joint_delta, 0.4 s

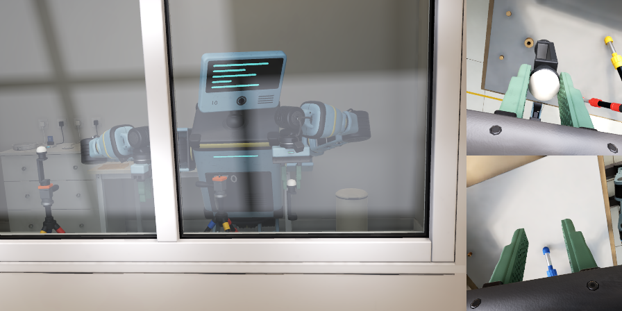R joints 131 62 -81 120 -78 103 -24, 433 -288 217, 0 -1 -100, -99 10 0, 38. L joints 145 37 -95 88 108 -100 55, 548 213 278, 0 0 -100, 6 -100 0, 30. Torso joints 327. Base. Camera 2051 221 643, -98 -12 -17, -11 99 -4

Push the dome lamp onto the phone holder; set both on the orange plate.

R501500501500501501500500 L586412505463588465741470 T499 B500500500
